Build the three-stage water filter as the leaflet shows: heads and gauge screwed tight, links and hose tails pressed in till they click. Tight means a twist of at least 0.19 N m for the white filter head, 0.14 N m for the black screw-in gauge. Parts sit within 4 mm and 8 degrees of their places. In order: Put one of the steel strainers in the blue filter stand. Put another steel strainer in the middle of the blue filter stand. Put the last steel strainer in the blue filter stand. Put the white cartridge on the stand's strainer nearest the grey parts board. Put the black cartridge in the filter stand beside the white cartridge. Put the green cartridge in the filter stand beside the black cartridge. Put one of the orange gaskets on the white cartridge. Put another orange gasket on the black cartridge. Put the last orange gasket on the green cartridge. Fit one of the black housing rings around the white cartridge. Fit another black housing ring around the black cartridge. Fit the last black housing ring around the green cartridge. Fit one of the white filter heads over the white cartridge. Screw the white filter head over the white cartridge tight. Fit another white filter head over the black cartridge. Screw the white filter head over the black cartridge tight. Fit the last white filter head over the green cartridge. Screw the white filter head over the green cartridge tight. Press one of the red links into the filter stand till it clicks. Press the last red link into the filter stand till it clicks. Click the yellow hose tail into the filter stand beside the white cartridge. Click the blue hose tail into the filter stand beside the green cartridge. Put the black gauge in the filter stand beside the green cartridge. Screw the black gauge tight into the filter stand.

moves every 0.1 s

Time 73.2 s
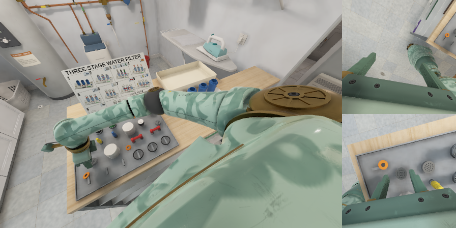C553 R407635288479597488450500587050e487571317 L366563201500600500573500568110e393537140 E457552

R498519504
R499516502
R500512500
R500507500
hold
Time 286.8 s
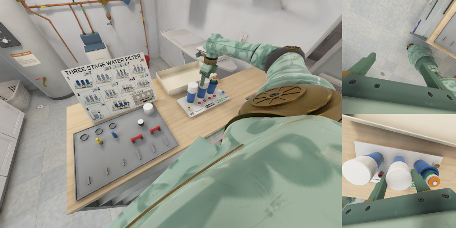C553 R552613397501600499568500573058e587547335 L366563201500600500573500568110e393537139 E457552

R499498498499553500500
R499498498499550500500
R499498498499532500500
R499498498499513500500
hold
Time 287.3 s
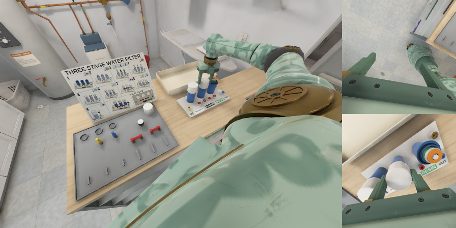C553 R552613397501600498599499516057e586547336 L366563200500600500573500568110e393537139 E457552

hold
R499498498500502501516
hold
hold
hold
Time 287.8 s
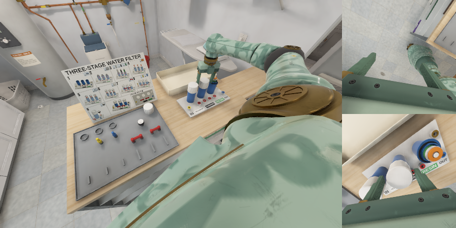C553 R551612397501600498599500515073e587547336 L366563201500600500573500568110e393537140 E457552

hold
hold
hold
R500488500
R499477499
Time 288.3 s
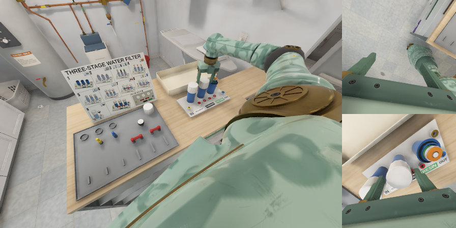C553 R551611397501600498599500514073e587546336 L366563201500600500573500568110e393537140 E457552

R488474495500498500500
R475479491500496499500
R462485487500493500500e490501507
R454491484500491500503
R451495482500490500500
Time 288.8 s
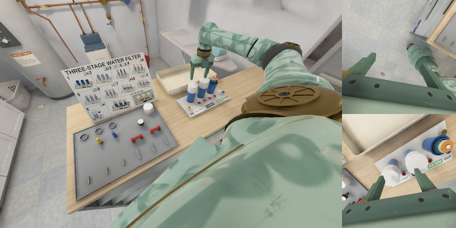C553 R537601392501600499597499524076e583545338 L366563200500600500573500568110e393537140 E457552

R451498482500490500500
R451499482500490501500
R450501482500490501500
R450503482500491501500
R451505482500491500500
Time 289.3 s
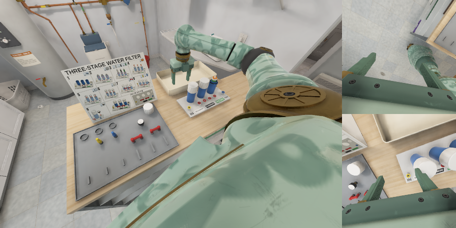C553 R510601383501600499591499541076e570551344 L366563201500600500573500568110e393537140 E457552

R451507482500490500500
R451509482500490501500
R451512482500490501500
R452514483500490501500
R454517483500490501500
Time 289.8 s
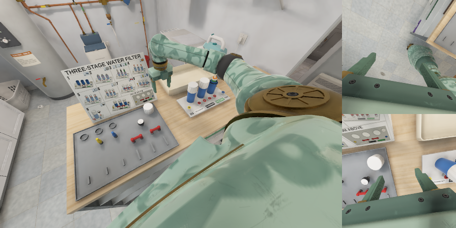C553 R484606374501600499582500557076e551558347 L366563201500600500573500568110e393537140 E457552

R456521484500490501500
R460528485500490501500
R465534487501491501500
R476535491501493501500
R488530495500496501500
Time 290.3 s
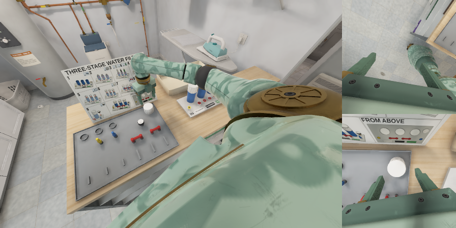C553 R465620367501600500573500569076e533567344 L366563201500600500573500568110e393537140 E457552

R497518498
R500507500
hold
hold
R501510498501499500500
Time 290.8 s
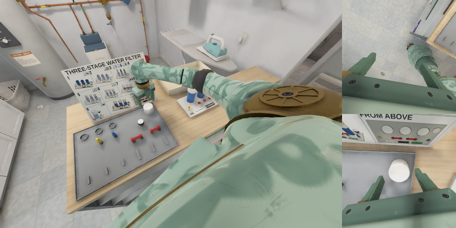C553 R463626367500600499571500571076e532569343 L366563201500600500573500568110e393537140 E457552

R502521497
R502525497501500500500
R501521499
R500515499
R500508500
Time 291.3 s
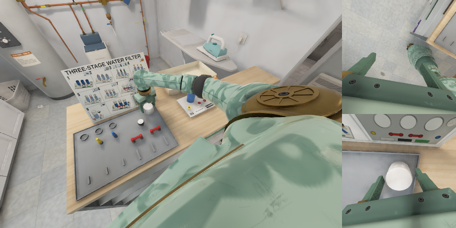C553 R464637366500600501570499571076e532574340 L366563201500600500573500568110e393537140 E457552

hold
hold
hold
R500500500500500500460
R500500500500500500460
R500500500500500500460
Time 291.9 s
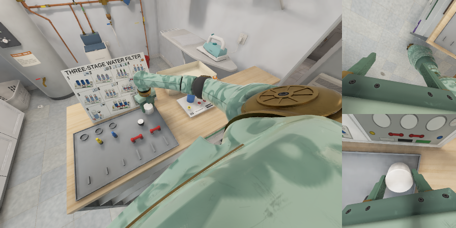C553 R464638366500600501570499571058e531574340 L366563201500600500573500568110e393537140 E457552

R501500499500500500490
R501499499500500500490
R501499500500500500490
hold
R500500500
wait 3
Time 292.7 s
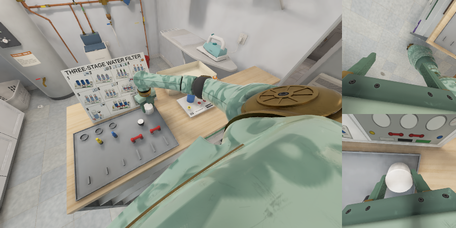C553 R464638366500600501570499571057e531574340 L366563201500600500573500568110e393537140 E457552

R500494500
R501486500500499500500
R504473501500496500500
R508462503500493500500
R517455506500487500500
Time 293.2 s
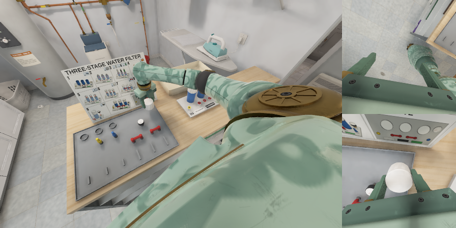C553 R466625367500600501565499576057e534570343 L366563201500600500573500568110e393537140 E457552

R526454510500482500500
R535457514500480500500
R540462516499480499500
R544467518500480499500
R546471519500480499500
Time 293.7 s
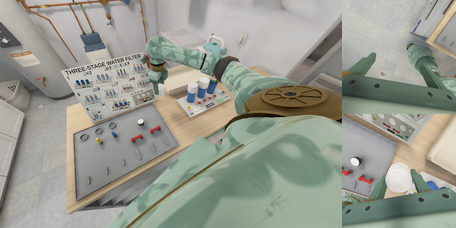C553 R486605374499600501534499594057e551559347 L366563200500600500573500568110e393537140 E457552

R548475519500480499500
R549477520500480500500
R551480520500480500500e533490493
R551483520500481499500
R551485521501481499500
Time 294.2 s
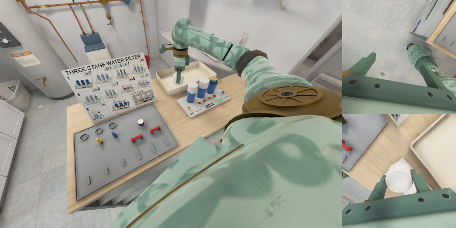C553 R512595385499600500498500600057e569553344 L366563201500600500573500568110e393537140 E457552

R552487522501480499500
R552489521500480499500
R552491521500480499500
R552493521501480500500
R552495521501480500500
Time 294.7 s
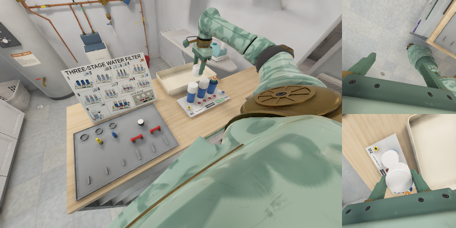C553 R539590396499600500463500593057e581547339 L366563201500600500573500568110e393537140 E457552

R552498521501481499500
R552501522501481499500
R552506522501480499500
R549512520501481499500
R539519516501486499500
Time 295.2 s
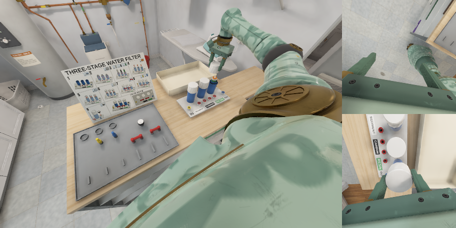C553 R566593406499600500433500575057e585546337 L366563201500600500573500568110e393537140 E457552

R526523511501491499500
R512516505
R503506501
hold
hold
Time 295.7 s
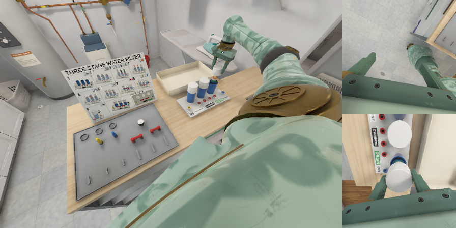C553 R571599408500600500429500571057e584548337 L366563201500600500573500568110e393537140 E457552

R500511499498500500500
R500523498497500500500
R499527498
R500523499
R500517499
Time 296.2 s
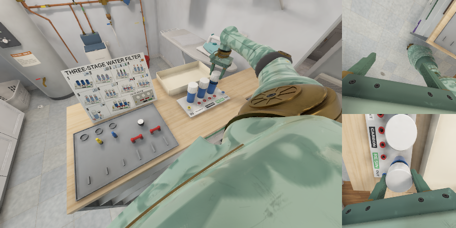C553 R570609408500600498429502571057e583551337 L366563201500600500573500568110e393537140 E457552

R500512500
R500506500
hold
hold
R500500500500521500500
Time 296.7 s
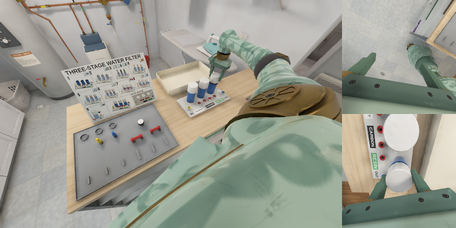C553 R570612408500600498432502573057e582552337 L366563201500600500573500568110e393537140 E457552

R500500500500543500500
R500500500499553499500
R500500500499553499500
R500500499499553499500
R500500499498553499500
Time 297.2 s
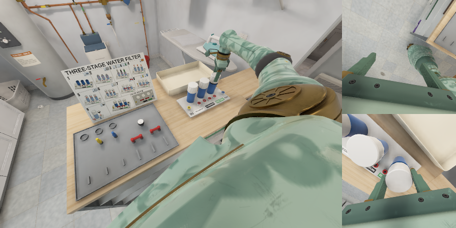C553 R570612408499600499520501598057e583552337 L366563201500600500573500568110e393537140 E457552

R500500499498553498500
R500500498498553498500
R500500498498553499500
R499500498498553499500
R499500498498553499500
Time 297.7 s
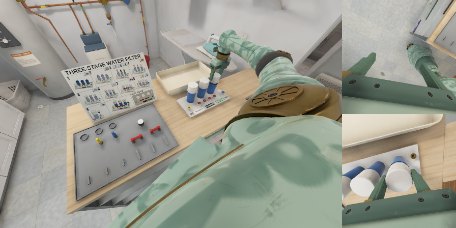C553 R570612408500600499592500539057e582551337 L366563201500600500573500568110e393537140 E457552

R499500498498553499500
R499499497498553499500
R499499497498553499500
R498499497498553499500
R498499497498553499500
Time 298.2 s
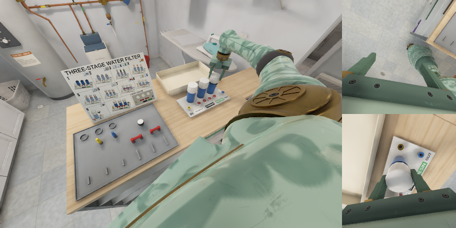C553 R571612408500600499584500445057e582550337 L366563201500600500573500568110e393537140 E457552

R498499497498553499500
R498499498498553499500
R497499498497553499500
R497499498497553499500
R497499498497553499500
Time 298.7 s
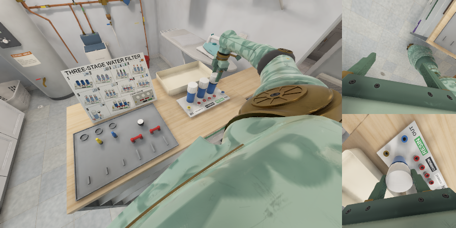C553 R571612408500600500502500400057e583549338 L366563201500600500573500568110e393537140 E457552

R497499498497550499500
R497499498497532500500
hold
hold
hold
R497499499498500501516
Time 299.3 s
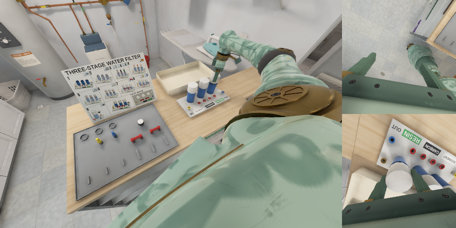C553 R571612408501600499464500407057e583549337 L366563201500600500573500568110e393537140 E457552

hold
hold
R499499499
R500499499499488501500
R500499499500467501500
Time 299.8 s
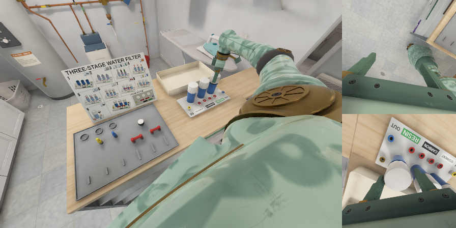C553 R570612408500600498470498405073e582549338 L366563201500600500573500568110e393537140 E457552

R500500500501451501500
R501500500501446501500
R501500500500446500500
R501499500500446500500e499498500
R500499500501446501500
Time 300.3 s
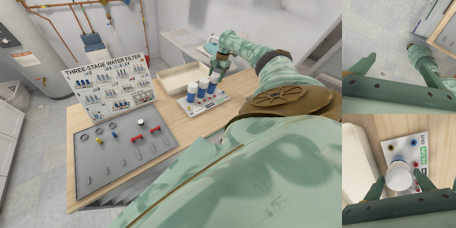C553 R570612408500600498560498420073e582550338 L366563201500600500573500568110e393537140 E457552

R500499499501446501500
R500500499500446501500
R500500500500446501500
R500500500500446501500
R501500500501445500500
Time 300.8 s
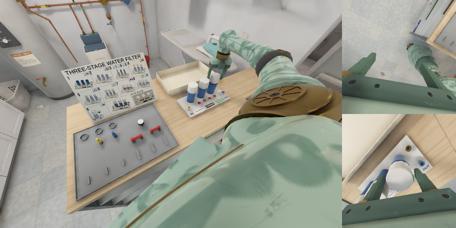C553 R570612408500600498600501506073e582550338 L366563201500600500573500568110e393537140 E457552

R501500500501446501500
R500500499501446501500
R500500499500446501500
R500499500500446500500
R500499500501446500500
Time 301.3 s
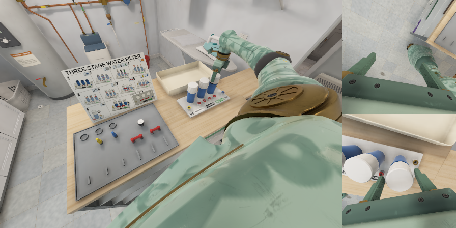C553 R570612408500600497549502587073e582552338 L366563201500600500573500568110e393537140 E457552

R500500500501446501500
R501500500501446501500
R500500500500446501500
R500499500500446501500
R500499500501446501500
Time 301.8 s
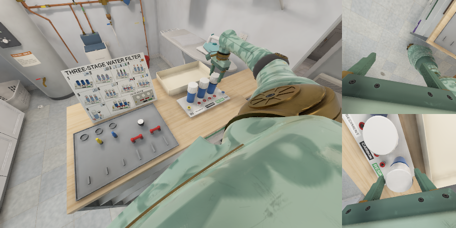C553 R570612408500600497454502589073e582553338 L366563201500600500573500568110e393537140 E457552

R500500499501446501500
R501500499501446501500
R500500500501446501500
R500500500501445500500e500500501
R500499500501445500500
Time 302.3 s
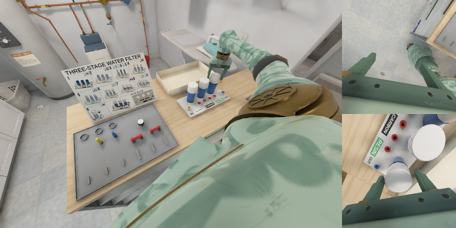C553 R570612408500600498400500509073e582554337 L366563201500600500573500568110e393537140 E457552

R501499500500446501500
R500500500500458501500
R500500500500479501500
hold
hold
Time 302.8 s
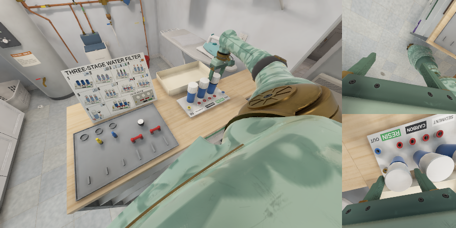C553 R570612408500600497412498452073e581555337 L366563201500600500573500568110e393537140 E457552

R500500500500500500460
R500500500500500500460
R500500500500500500460
R499499499500500500490
R499499499500512500490
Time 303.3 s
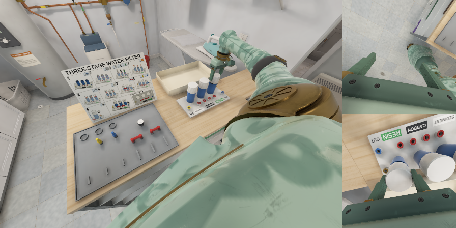C553 R570612408500600498412499452057e581555337 L366563201500600500573500568110e393537140 E457552

R499499499500533500490
R499499499500549499500
R499499499500555499500
R499499499499556499500
R499499499499555499500
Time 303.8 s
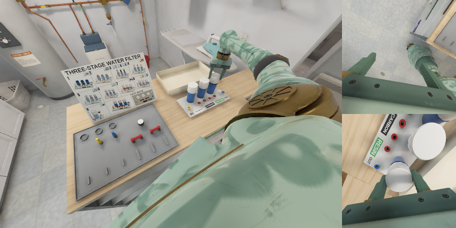C553 R570612408499600498405500531057e582553337 L366563201500600500573500568110e393537140 E457552

R499499499499555498500
R499499499498555498500
R499499499498555498500
R499499499498555498500
R499499499498555499500
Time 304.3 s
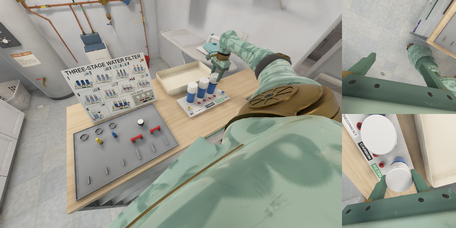C553 R570612408499600499474500597057e583552337 L366563201500600500573500568110e393537140 E457552

R499499499497555499500
R499498499497555499500
R499498499497556499500
R499498499497556500500
R499498499498555500500
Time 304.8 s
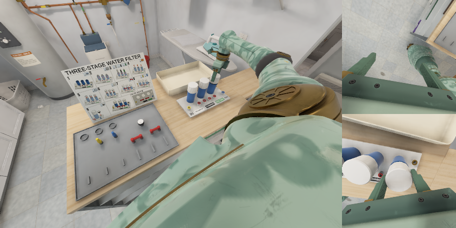C553 R571612408501600499568500574057e583552337 L366563201500600500573500568110e393537140 E457552

R498498499498555501500
R498498499498556501500
R498498499498555501500
R498498499499555501500
R498498499499555500500
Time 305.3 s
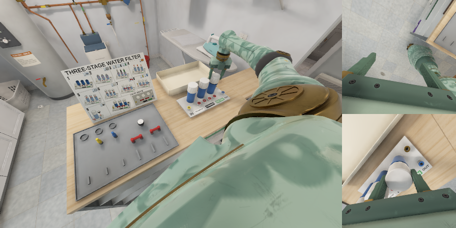C553 R571612408501600499599499483057e582551337 L366563201500600500573500568110e393537140 E457552

R498498499499555500500
R498498499499555500500
R498498499499555500500e500494501
R498497499499555500500
R498497499499555499500
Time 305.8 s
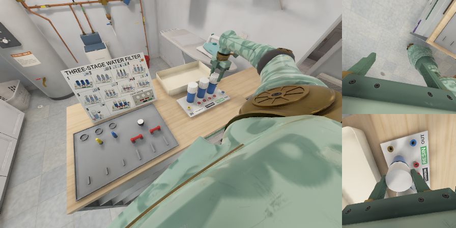C553 R571612408500600499539499408057e583549338 L366563201500600500573500568110e393537140 E457552

R498497499498555499500
R498497499498555499500
R498497499498544500500
R498497499498522500500
hold
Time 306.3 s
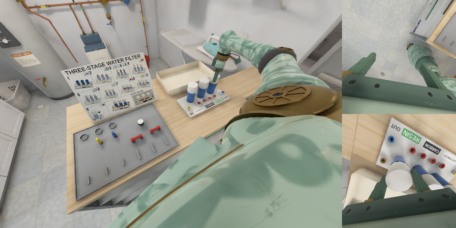C553 R571612408500600499462499407057e583548337 L366563201500600500573500568110e393537140 E457552

hold
R498497499498500500517
hold
hold
hold
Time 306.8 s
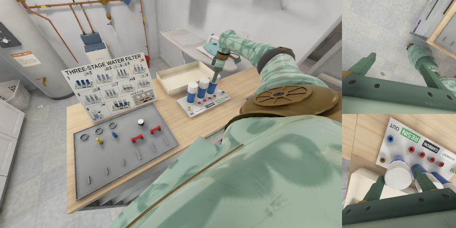C553 R570612408500600498462498408074e583549338 L366563201500600500573500568110e393537140 E457552

R501500499500497500500
R500500499500478501500
R500499499500458501500
R500500500500448501500
R500500500501446501500
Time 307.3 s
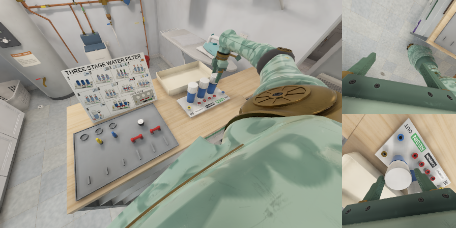C553 R570612408500600498511498401074e583549338 L366563201500600500573500568110e393537140 E457552

R500500500501446501500
R501499500501446500500
R500499500500445501500
R500500499500445501500
R501500499500446501500
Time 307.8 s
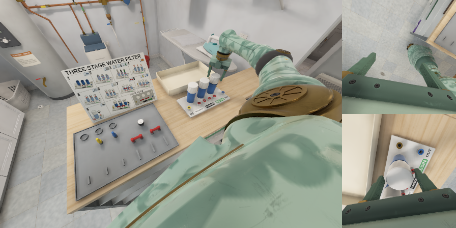C553 R570612408499600498585499447074e582550338 L366563201500600500573500568110e393537140 E457552

R501500500501446500500
R500499500501446501500
R500500500500446501500
R500500500500446501500
R500500500501445501500
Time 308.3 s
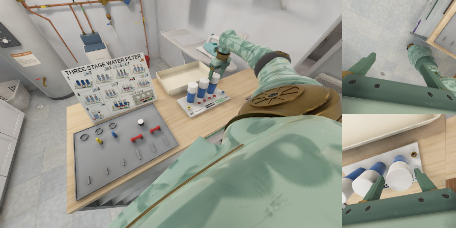C553 R570612408499600497586502551074e582551338 L366563201500600500573500568110e393537140 E457552

R500499499501445501500
R501499499501446500500
R500500500501446500500
R500500500501446501500
R500500500500446501500e499500500
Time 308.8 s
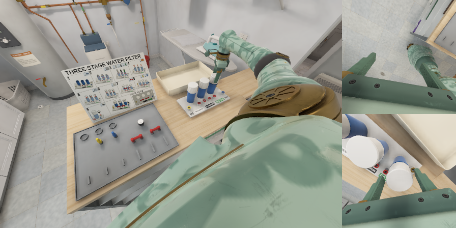C553 R570612408500600498503502600074e582552337 L366563201500600500573500568110e393537140 E457552

R501499500500446501500
R500499500501446501500
R500500500501446501500
R501499500501445501500
R500499500501445501500
